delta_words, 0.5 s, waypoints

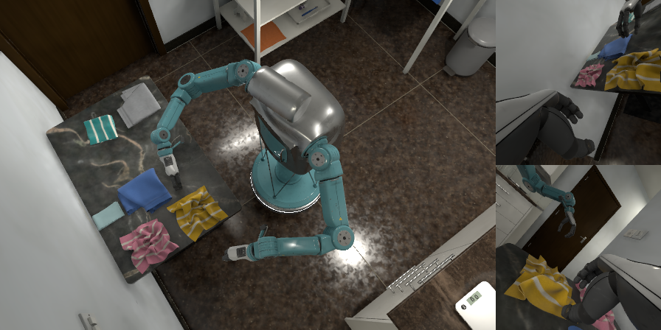R -352 1559 536, 15 88 -44, 23 -47 -85, 45, tips 15 17 124, 21 77 126, 4 77 126. L -87 1513 211, -8 100 -1, 99 8 12, 43, tips 15 -18 124, 21 -76 125, 4 -76 125. Base. Camera 2409, -3 93 37, 100 3 0

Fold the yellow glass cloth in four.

R left 11 down 7 near 42 tipaway 14 cw 28 tipright 2 open 11t500495500i500505500m500505500 L left 95 down 31 away 65 tipaway 1 ccw 8 tipright 2 open 7t500504500i500497500m500498500
